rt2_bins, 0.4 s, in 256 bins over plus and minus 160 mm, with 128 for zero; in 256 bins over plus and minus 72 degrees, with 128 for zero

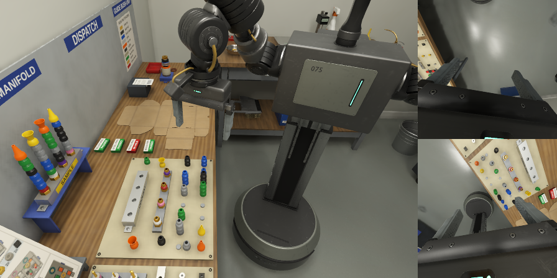R 560 -287 393, -1 0 -100, 0 -100 0, 110. L 594 228 441, 0 0 -100, 0 100 0, 110. Base. Camera 956 -111 726, -71 -28 -65, -39 92 2

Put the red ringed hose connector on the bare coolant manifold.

0 127 128 128 128 128 128 0 128 128 128 128 128 128 0 133 128 126
